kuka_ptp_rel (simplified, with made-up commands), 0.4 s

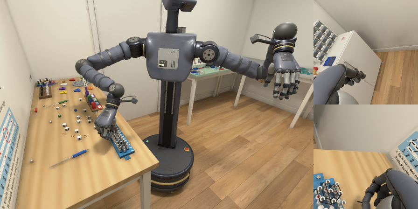R joints 66 47 -88 112 26 -70 80, 553 -174 62, 10 -1 -99, 99 -6 10, 0, tips 17 42 107, 20 52 108, 6 44 68, -10 41 61, -21 40 55. L joints -7 71 48 121 79 -99 16, 390 459 320, 0 0 -100, -100 0 0, 96, tips 15 12 123, 21 -106 124, 4 -106 125, -13 -107 122, -28 -104 102. Torso joints 656. Base. Camera 1032 163 530, -86 -21 -47, -25 97 3

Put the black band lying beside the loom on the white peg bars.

R: PTP_REL {A1 -0.84, A2 -13.55, A3 -0.22, A4 -5.96, A5 -5.47, A6 -12.57, A7 10.00}
L: PTP_REL {A1 -0.05, A2 -0.10, A3 0.01, A4 0.25, A5 -0.09, A6 -0.02, A7 0.12}
SET_torso({t1 1.1})
